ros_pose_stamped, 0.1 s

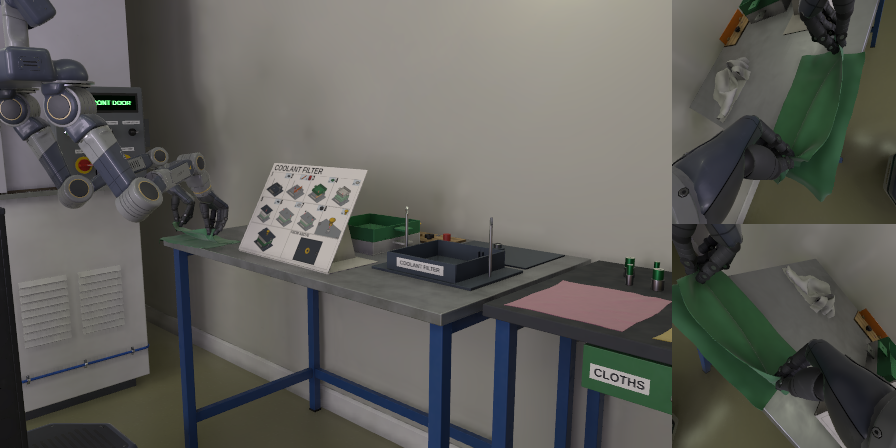R 507 -170 912, -13 -3 -99, 96 26 -14, 0, tips 15 45 125, 22 55 127, 6 53 127, -12 47 122, -28 49 109. L 527 56 910, -16 12 -98, -77 60 20, 0, tips 15 -41 125, 22 -52 126, 3 -49 126, -12 -47 122, -27 -49 109. Base. Camera -542 -1869 1270, 68 72 -17, 72 -69 -1
right_pose: {position: {x: 0.5066, y: -0.1703, z: 0.9118}, orientation: {x: -0.607, y: -0.792, z: 0.053, w: 0.043}}
right_gripper: {position: 0.0000}
right_thumb: {thumb_x: 0.0145, thumb_y: 0.0454, thumb_z: 0.1248}
right_index: {index_x: 0.0223, index_y: 0.0552, index_z: 0.1270}
right_middle: {middle_x: 0.0062, middle_y: 0.0527, middle_z: 0.1268}
right_ring: {ring_x: -0.0125, ring_y: 0.0470, ring_z: 0.1220}
right_little: {little_x: -0.0281, little_y: 0.0489, little_z: 0.1095}
left_pose: {position: {x: 0.5268, y: 0.0556, z: 0.9101}, orientation: {x: 0.438, y: -0.893, z: -0.090, w: 0.046}}
left_gripper: {position: 0.0000}
left_thumb: {thumb_x: 0.0153, thumb_y: -0.0411, thumb_z: 0.1252}
left_index: {index_x: 0.0221, index_y: -0.0523, index_z: 0.1263}
left_middle: {middle_x: 0.0025, middle_y: -0.0489, middle_z: 0.1259}
left_ring: {ring_x: -0.0124, ring_y: -0.0471, ring_z: 0.1219}
left_little: {little_x: -0.0273, little_y: -0.0488, little_z: 0.1093}
base: {forward: 0.0000, left: 0.0000, turn_left: 0.000}

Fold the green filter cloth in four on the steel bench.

right_pose: {position: {x: 0.5027, y: -0.1702, z: 0.9079}, orientation: {x: -0.606, y: -0.792, z: 0.054, w: 0.043}}
right_thumb: {thumb_x: 0.0221, thumb_y: 0.0919, thumb_z: 0.0958}
right_index: {index_x: 0.0188, index_y: 0.0256, index_z: 0.1124}
right_middle: {middle_x: 0.0048, middle_y: 0.0369, middle_z: 0.1181}
right_ring: {ring_x: -0.0125, ring_y: 0.0469, ring_z: 0.1220}
right_little: {little_x: -0.0280, little_y: 0.0489, little_z: 0.1095}
left_pose: {position: {x: 0.5242, y: 0.0552, z: 0.9073}, orientation: {x: 0.436, y: -0.894, z: -0.094, w: 0.048}}
left_thumb: {thumb_x: 0.0221, thumb_y: -0.0874, thumb_z: 0.0960}
left_index: {index_x: 0.0176, index_y: -0.0238, index_z: 0.1121}
left_middle: {middle_x: 0.0057, middle_y: -0.0350, middle_z: 0.1173}
left_ring: {ring_x: -0.0124, ring_y: -0.0478, ring_z: 0.1219}
left_little: {little_x: -0.0276, little_y: -0.0490, little_z: 0.1092}
